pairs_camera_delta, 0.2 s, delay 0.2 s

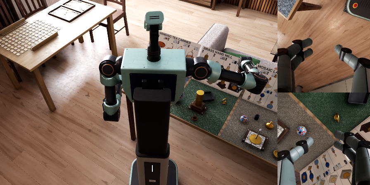R 697 -36 1778, 4 69 72, -23 -70 68, 41, tips 0 -30 145, 12 28 146, -12 28 146. L -143 0 1878, -5 58 81, 13 81 -57, 44, tips 0 31 146, 12 -30 147, -12 -30 147. Base. Camera 1546, -5 -69 -73

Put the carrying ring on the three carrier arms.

R: position x=+0 y=+0 z=+0 rotation rx=+0.1 ry=+0.0 rz=+0.0 grip=+1 thumb thumb_x=+0 thumb_y=+0 thumb_z=+0 index index_x=+0 index_y=+0 index_z=+0 middle middle_x=+0 middle_y=+0 middle_z=+0 | L: position x=+0 y=+0 z=+0 grip=-1 thumb thumb_x=+0 thumb_y=+0 thumb_z=+0 index index_x=+0 index_y=+0 index_z=+0 middle middle_x=+0 middle_y=+0 middle_z=+0 | base forward=-3 left=-12 turn_left=+5.4
